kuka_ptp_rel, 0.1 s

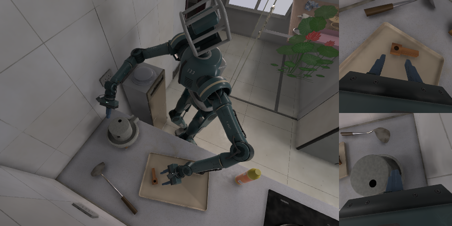R joints 77 20 -84 63 -95 46 -9, 662 -27 182, 42 49 -77, 75 -66 -1, 0. L joints 64 86 -107 100 -158 7 63, 446 457 56, 69 -13 -71, -18 -98 1, 54. Torso joints 439. Base. Camera 468 629 1101, -19 -49 -85, -93 36 0

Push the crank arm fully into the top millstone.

R: PTP_REL {A1 -0.01, A2 -0.03, A3 0.01, A4 -0.07, A5 0.02, A6 0.00, A7 -0.05}
L: PTP_REL {A1 -1.02, A2 -1.44, A3 0.74, A4 -1.71, A5 -0.86, A6 -0.53, A7 0.93}
